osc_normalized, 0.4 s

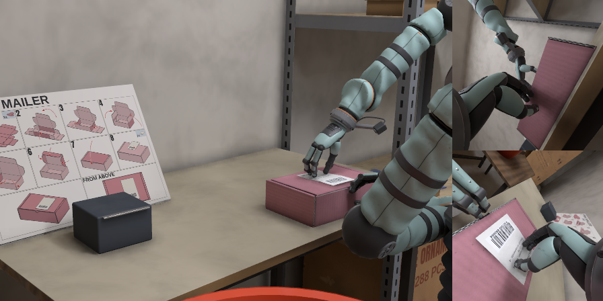R 521 46 85, 19 1 -98, 10 99 3, 29, tips 11 17 105, 17 58 105, 3 59 105. L 409 52 53, 82 38 -43, -51 15 -85, 16, tips 13 -26 104, 18 -55 106, 4 -53 105. Base. Camera -323 1103 471, 72 -65 -25, -67 -74 1

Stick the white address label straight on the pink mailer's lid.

[-0.172, 0.004, 0.001, -0.003, 0.006, -0.015, 0.28, 0.020, 0.014, -0.001, 0.000, 0.000, 0.000, 0.000, 0.000, 0.000, 0.000, 0.000, 0.000, 0.000, 0.000, 0.000, 0.67, 0.000, 0.000, 0.000, -0.006, 0.014, -0.003, 0.000, 0.000, 0.000, 0.000, 0.000, 0.000]
